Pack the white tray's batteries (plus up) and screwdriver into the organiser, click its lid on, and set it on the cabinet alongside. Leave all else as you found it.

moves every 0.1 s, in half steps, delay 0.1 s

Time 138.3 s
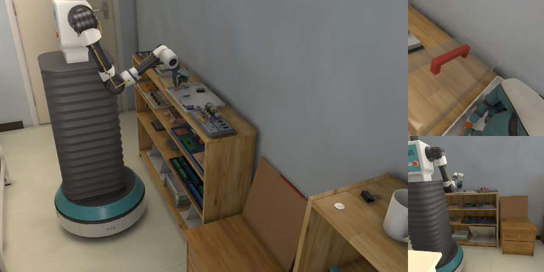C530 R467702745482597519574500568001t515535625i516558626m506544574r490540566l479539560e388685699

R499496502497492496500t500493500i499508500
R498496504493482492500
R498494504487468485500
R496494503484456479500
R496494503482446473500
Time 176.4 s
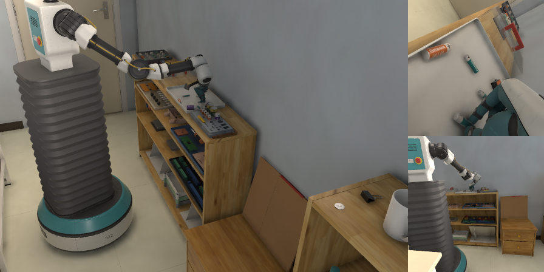C530 R503708707530594517451500587000t515537625i516556626m506544568r490541561l478540555e426653666

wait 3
Rt501503499i500497499
Rt500499500i500499500
Rt500498500i500502500
Rt500496500i500504500
Rt500492500i499510499m500500502r500500501l500500501
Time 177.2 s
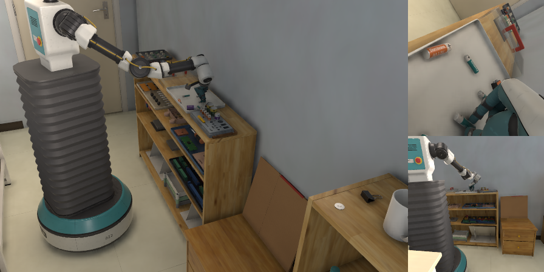C530 R503708707529594517450499587000t515535625i516557626m506544568r490541561l478540555e427651668

Rt501492500i499510499r500499503l500499502
Rt501495500i499510499m500501503l501498503
Rm500500502r500499503l501499503
R494490499t501498500i499499500m500500502
R496474500i500497501m500500502r500500502
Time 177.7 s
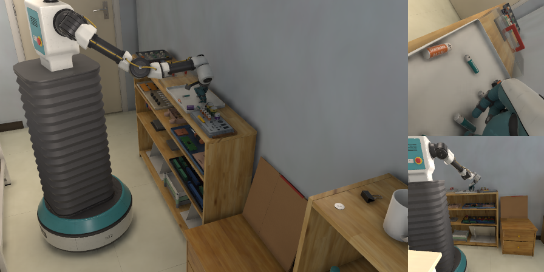C530 R503708707529594517450499587011t514530624i515568625m506544571r490540564l479539558e427652668

R492460516t501500500i500496501m500500502l500500501
R487456545t500501500m500500502
R480464562
R481478560t500501500
R488488541
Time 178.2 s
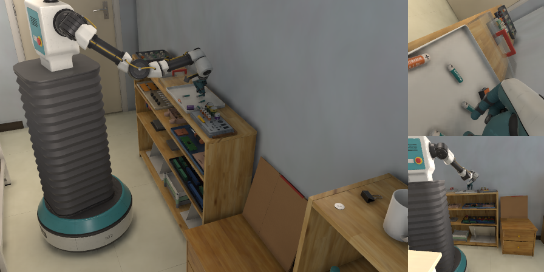C530 R501701715529594517450499587009t515529624i515564626m507544574r490540566l478539559e425653669

R492494521
hold
hold
hold
hold
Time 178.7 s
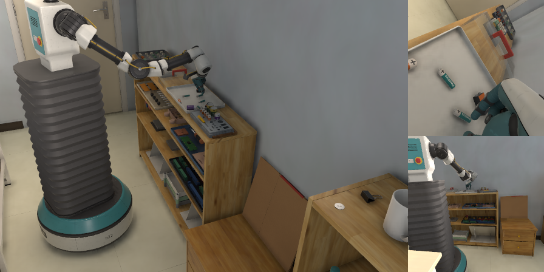C530 R500700719529594517450499587009t515530624i515564626m507544574r490540566l478539559e425654671

hold
R496496500
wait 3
Rt500499500i500502500
Rt499491502i499512502
Rt499476502i499527501
Rt500465500i500536499
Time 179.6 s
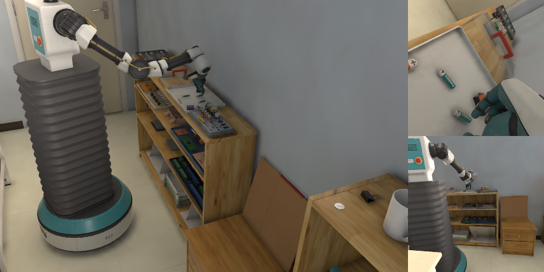C530 R500700719529594517450499587012t515528625i515567626m507544574r490540566l478539559e425654671

Rt501467497i501530496
hold
hold
hold
hold
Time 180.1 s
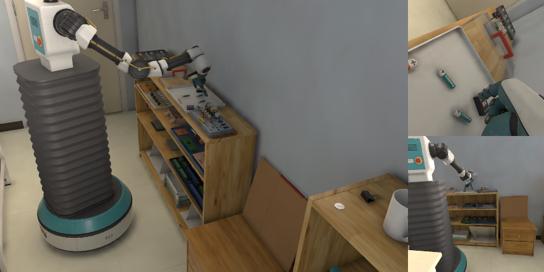C530 R500700719529594517450499587071t515488623i515605624m506544574r490540566l478539559e425654671

hold
R496496500497510501500t500509501i500485501
R496496500496524504500t500511501i500482498
R496498500496542509500t500514501i500485496
R495498502496554513500t500511497i501486483
R493498501496562516500t500511490i501489485
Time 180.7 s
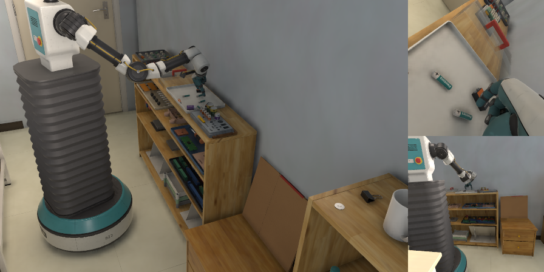C530 R500701718527596510468500595049t515501624i515587621m506544574r490540566l478539559e423657670

R493498501498566517500t501513483i501490489
R493500501498568517500i501491497
R493500501500570518500t501511491i501488500
R493498501502570519500t500511497i500495500
R494498499506570519500t500510499i500495500
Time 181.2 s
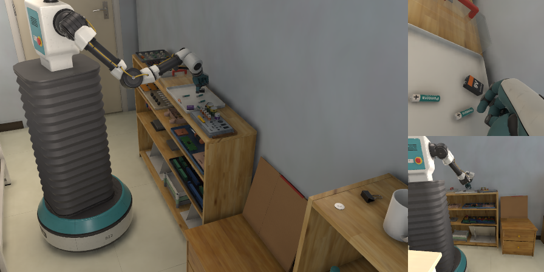C530 R499701718516599497517500599025t517516608i517570608m506544574r490540566l478539559e417664667

R493500501508570515500t500503499i500499499
R493500501508570515500t500497499i501497499m500500498r500500498l501501499
R493498501511570514500t500501500i500498500m500500501r500500501l501500500
R493498501513570513500t500503500i500499500m500500501r500500501
R492500498514570512500
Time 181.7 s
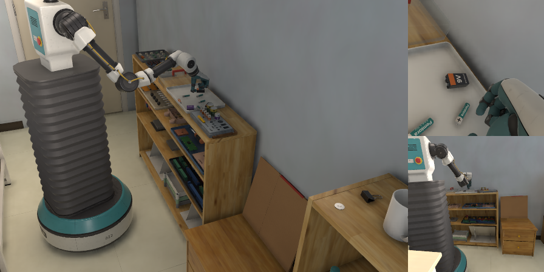C530 R497702718499600501573500569015t517524607i518565608m507544574r490540565l479539559e411669668

R493500501515568510500t501503500
R491500500516570508500t500501499i500497499m500500499r500500499l500500499
R492498503515570505500t501502500i500499500m499500500r500501500l500500501
R490500502516570504500t500502499i500498499m500500499r500500499l500500499
R490500502518568500500t501501500i500501500m500500501r500500501l500500501
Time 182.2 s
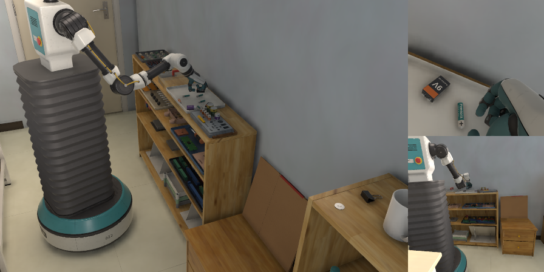C530 R496703719497599516598501518010t517528606i518564607m506543574r490540566l479539559e404674670

R491500500519568498500t500501500
R491500500517570497500i500501501
R492500503518570496500
R491500504517570493500
R491500504515568492500
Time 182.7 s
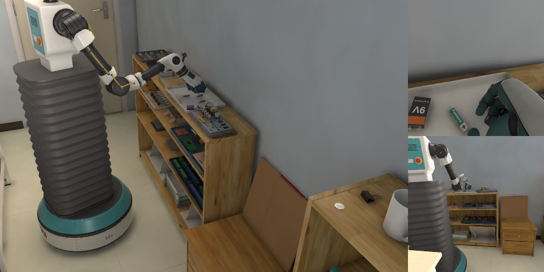C530 R495703719512595529592500461009t518529606i518565608m506543575r490540566l479539560e397678678

R492498503513562491500
R494498504509550491500
R495498502506536492500
R496498500504520496500
hold
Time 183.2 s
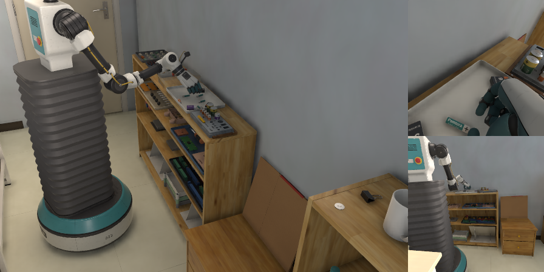C530 R494704720531591528568500427009t518529606i518565608m506543575r490540566l479539560e393679687

R498496499
hold
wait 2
R506514510
R513534518
R512546517
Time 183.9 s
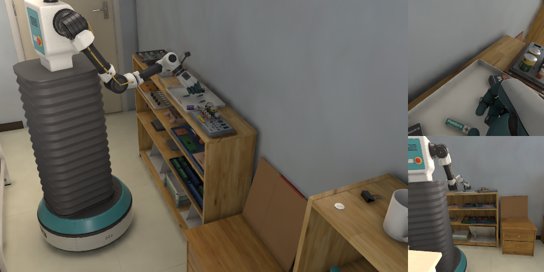C530 R495704720531591528567500426009t518529606i518565608m506543575r490540566l479539560e394678688

R504542509
R499526502
hold
hold
Rt500505500i500495500
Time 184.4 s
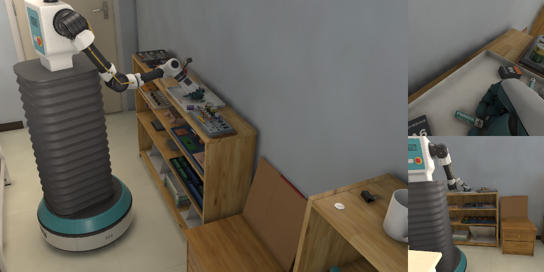C530 R497713723531591528567500426009t518529606i518564608m506543575r490540566l479539560e394678690

hold
hold
Ri501495500
Rt500501500i501495500
Rt500501500
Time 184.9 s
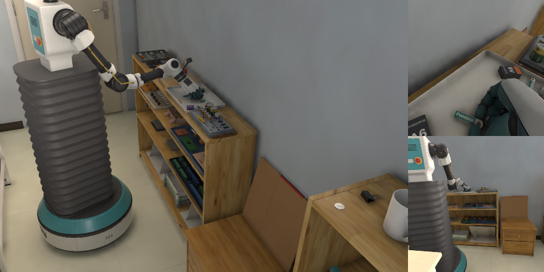C530 R497713723531591528567500426002t518534606i518559608m506543575r490540566l479539560e394678690

Rt500499500i499500500
Rt500501499i500498499m500500499r500500499l500500499
Rt500504497i500496497m500500497r500500497l501500497
Rt500507497i501494497
Rm500500497r500500497
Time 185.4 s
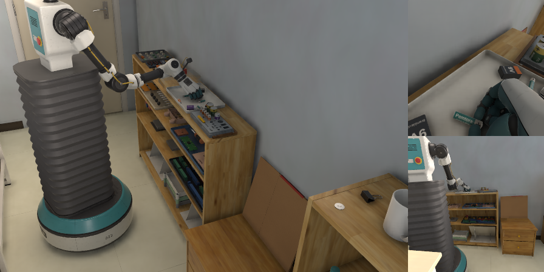C530 R497713722531591528567501426000t518535606i519556607m506544574r490540565l478539559e394678690

Rt501504499i501496499m500500497r500500497l501501497
R497494501t500502500i500497500m500500497
R498492499m500500497r500500497
R497488501t500502499m500500497r500500497l500500498
R500482500m500500497r500501498
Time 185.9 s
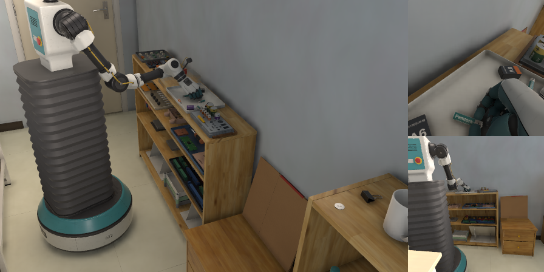C530 R497713722531591528567501426000t518535606i519555608m507544569r490540561l479540555e394678690

R497478501t501504498i501496498r500501498l500501499
R498482499498502499500
hold
Rm500501499r499501499
R497496501
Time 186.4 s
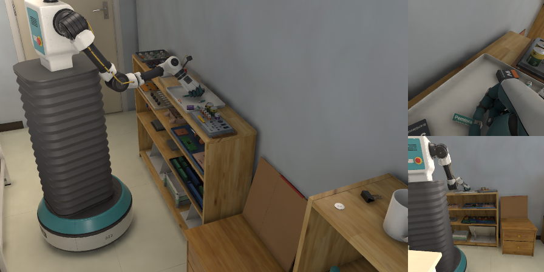C530 R497710722531591528566500425000t518535606i519555608m507544566r490541559l479541553e394677690

hold
R497488496499498502500
R501472489498494504500
R507454468491488509500
R516444437483478516500
R521442410472468524500
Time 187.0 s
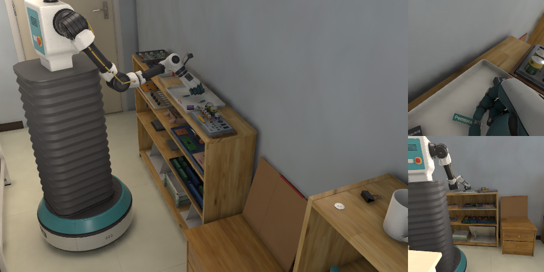C530 R498705719526593526570500429000t518535606i519555608m507545565r490541558l479541553e396677688

R526444390466462528500
R527450384462458528500l500500499
R531456381458456526500r500501499
R528460382455456522500t500505498
R529464380454456520500i501495497m500500499r500501499
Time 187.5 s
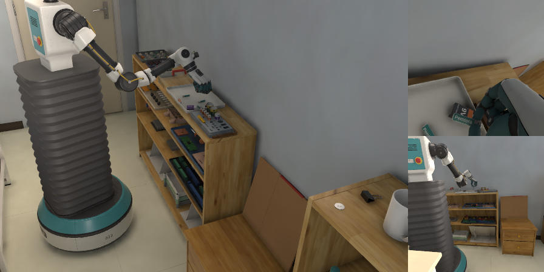C530 R504694691500600500590500456000t518535606i519555608m507545565r490542558l478541552e410671672

R527470379452458516500t501506498i501494497m500500498r500501499l500501499
R528474377452456512500t501507497i501493496
R527478379451456509500t501508497r500501499
R527482379451456504500t501508496i501492496
R528488382451456500500
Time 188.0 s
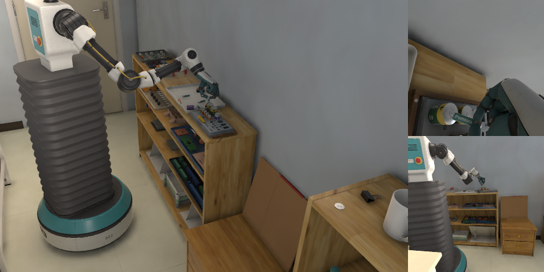C530 R511688660496592460600500490000t518535606i519555608m507545563r490543557l478542551e416663655

R527496379450456497500
R525510387452458494500
R522528397457462492500
R515542425469472491500
R506546456483484494500
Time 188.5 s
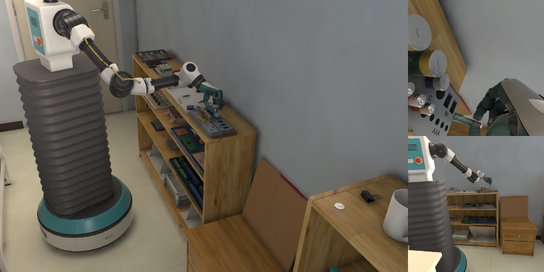C530 R518689634515571432598500522000t518535606i519555608m507545563r490543556l478542551e411659636

R501534485t501507497i502494496r500500499
R498518499498498499500t501504498i501496497
Rr500499500
Ri500496498m500500501r500499501
Rl501499501
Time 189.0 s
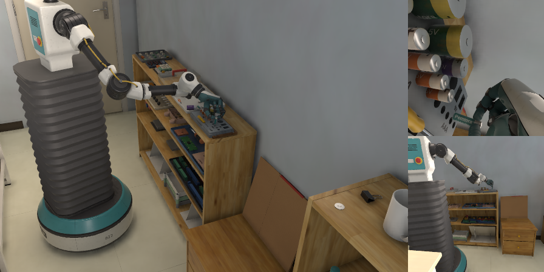C530 R519696628522565428596500529000t518535606i519555608m507545563r490543556l478542551e409661634

Rm500500502r500500501
R496504500502502496500
R494510499504502493500
R494512499504502493500
hold
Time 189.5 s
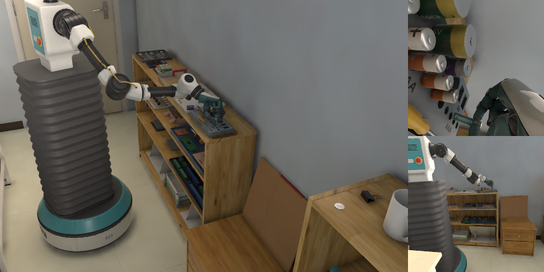C530 R519698627523566428596497528000t518535606i519555608m507545565r490542557l478541552e408661634

R499500497
R500498496498500499500
R498498499490500497500
R497500505482500496500
R496502509485500495500
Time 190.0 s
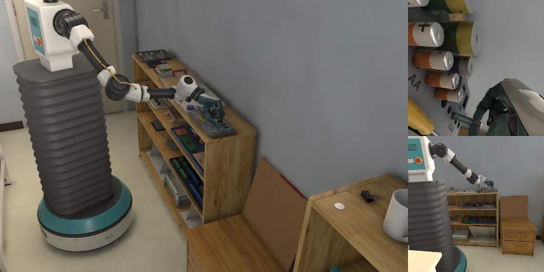C530 R519699627524563426596496528000t518535606i519555608m507545565r490542557l478541552e407662634

R496502509495500497500
hold
R496498503
hold
hold
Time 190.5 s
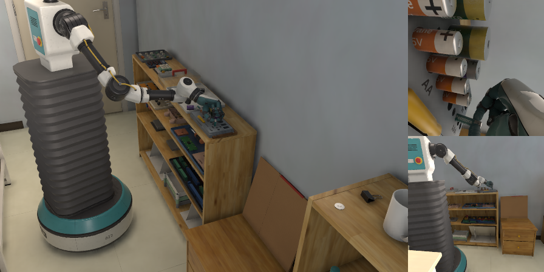C530 R519700628525560424596496528000t518535606i519555608m507545565r490542557l478541552e407664637

hold
hold
R497500505505500503500
R496506509512500504500
R496512507512500504500t500503499
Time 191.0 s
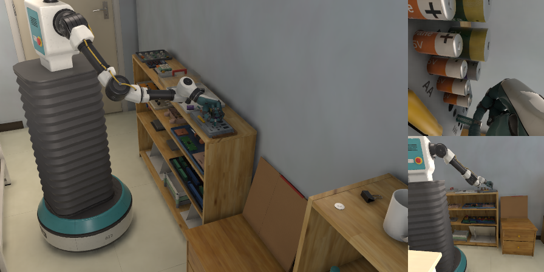C530 R519700628525562425596496528000t518535606i519555608m507545565r490542557l478541552e407664637

R496516503510500503500
R497512501
hold
hold
hold
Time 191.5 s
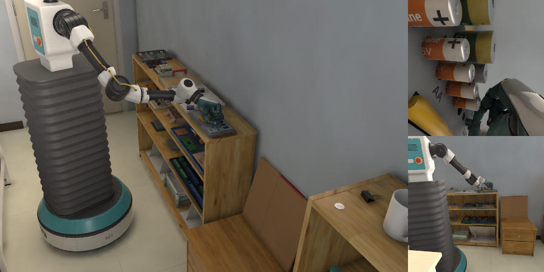C530 R518704629523566429596496528000t518535607i519555608m507545565r490542557l478541552e407664637

hold
hold
Rt500502499i500498498
Rt500500499i500499500
Rt500498500i500502500
Rt500496500i500504500
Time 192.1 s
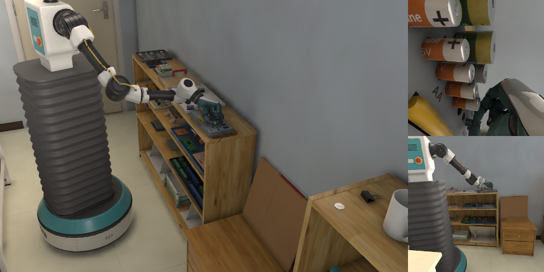C530 R518704629524566429596496528000t518535607i519555608m507545565r490542557l478541552e407664637

Rt500492501i499511499m500500502r500500502l500500502
Rt500494500i499509499m500499505r500500503
Rt500498500i499506500m500499507r500500504l500498505
Ri500501500r500500504
R497486501m500500504r500500502l500500503
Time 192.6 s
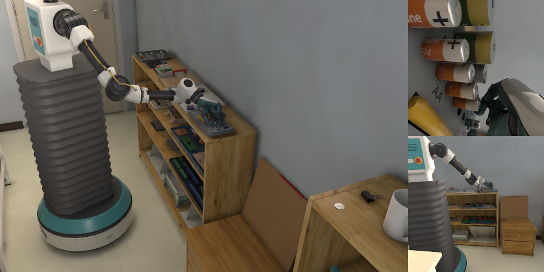C530 R518703629524566429596496528012t518527607i518565608m507544568r490542560l478541554e407664637

R497470501r500500502l501500502
R494460513506506501500r500500502
R488460532516516504500
R481466555528526507500r500499501l500500501
R475474577538536508500r500499501l500500501
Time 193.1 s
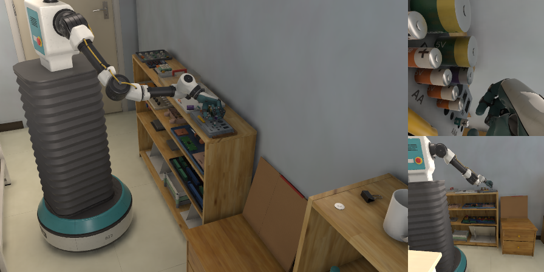C530 R517698631520569431597496524010t518529607i518565608m507544574r490542564l479539558e408662636

R470480590546542507500m500500501
R469484594550544503500r500499501
R469488594551546501500r500499501
R468492591551546496500
R468494591548546493500
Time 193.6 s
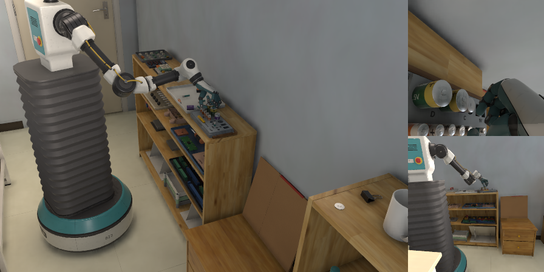C530 R510695652498591458599497489010t518529607i518565608m507544574r490541565l479539559e412664647

R466494590547546488500
R468498591546546485500
R469500589546544480500
R468504591543544477500
R466508590542546474500
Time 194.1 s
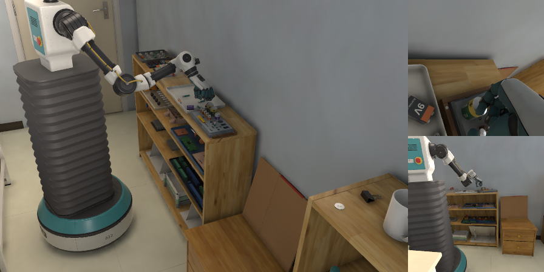C530 R503695676501600498588498452010t518529607i518565608m507544574r490540566l479539559e410669657

R467514589538544472500
R469520585535542471500
R472526573529536474500
R481530551519526480500
R490526529510514489500
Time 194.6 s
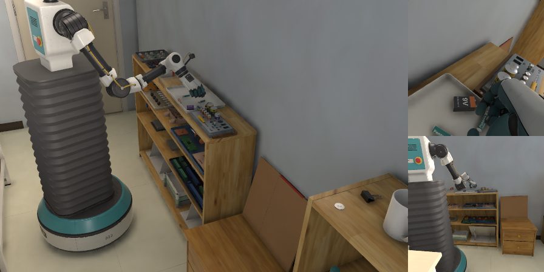C530 R497699698527593523565500424010t518529607i518565608m507544574r490540566l479539559e399678670

R495514511
hold
hold
hold
R508516506501500498500
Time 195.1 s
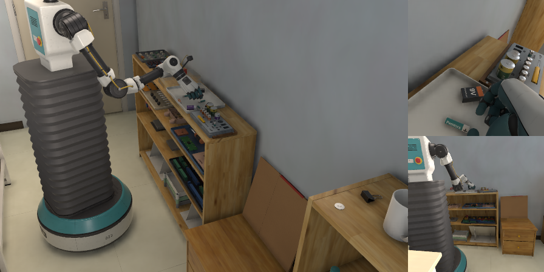C530 R496703701533591526560501420010t518529607i518565608m507544574r490540566l479539559e396680673

R518536513
R517548515
R509542509
R501526503498502499500
hold
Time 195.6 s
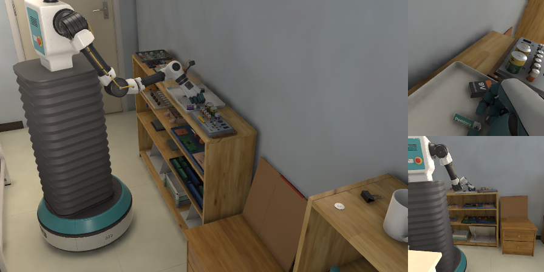C530 R500711704533591526560501420010t518529607i518565608m507544574r490540566l479539559e396679676

hold
hold
Rt499500500
Rt499505500i500495500
hold
Ri500495500
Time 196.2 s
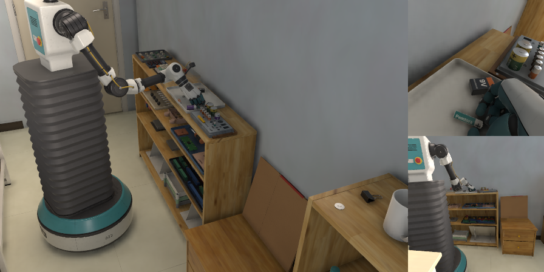C530 R500713704534591525560500420007t518531606i518563608m507544574r490540566l479539559e396679677

Rt500502500i501495500
Ri501495500
Rt500497500i501495500
Ri500495500
Rt500501499i500499499m500500499
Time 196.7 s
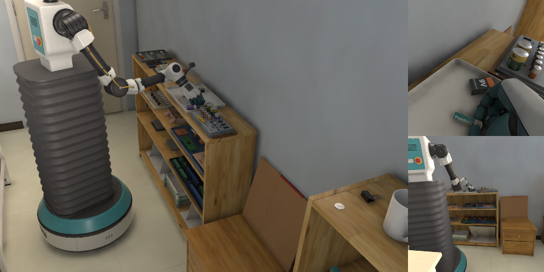C530 R500713703534591525560500420001t518534606i519556608m507544574r490540566l479539559e396679676

Rt500506498i500497497m500500497r500500497l500500498
Rt501509496i501496496l501500497
Rt500507497i501495497m500500497r500500497
Rt500504499i501496499m500500497r500500497l501501497
R497492501t500502500i501497500m500500497r500500497
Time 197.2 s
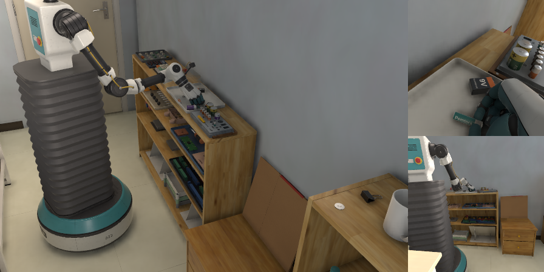C530 R500713703534591525560500420000t518535605i519555607m507544571r490540563l479539557e396679677

R497490501m500500497l500500498
R497486501i500497499m500500497r500501497l500500498
R500480500t500504499i500496498m500500497
R498478499
Rm500501498r499501499l500501499
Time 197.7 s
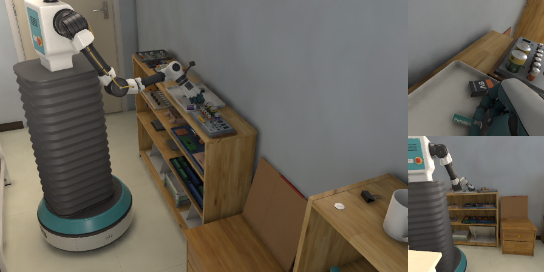C530 R500711703534591525560500420000t518535606i519555608m507544566r490541559l479540553e396679676

hold
R497496501
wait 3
R500480496499496502500
R504464484496490504500
R511448461488478514500
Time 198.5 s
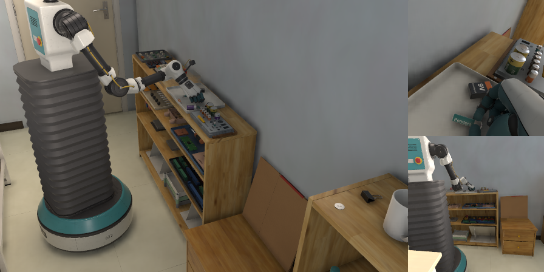C530 R500709703533591525560500420000t517535606i519555608m507545565r490542558l478541553e397679676

R516444437480466521500
R521444419473456527500
R522450411467452526500
R525456410465450525500
R524458411462450521500t501505498i501495498
